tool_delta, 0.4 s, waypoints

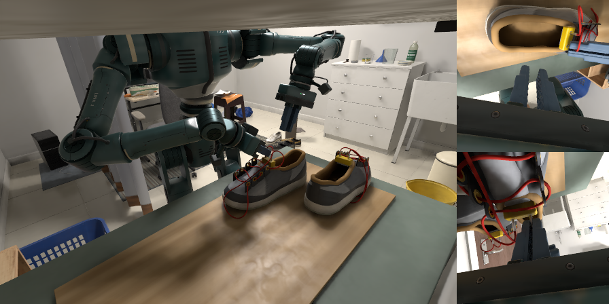R 92 307 607, 68 59 43, -52 -2 85, 2. L 165 261 676, -30 94 -18, -87 -34 -35, 12. Base. Camera 447, -2 45 89, 100 6 0

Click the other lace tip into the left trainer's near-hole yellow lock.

R498499499501500500498 L501500500 B500500500
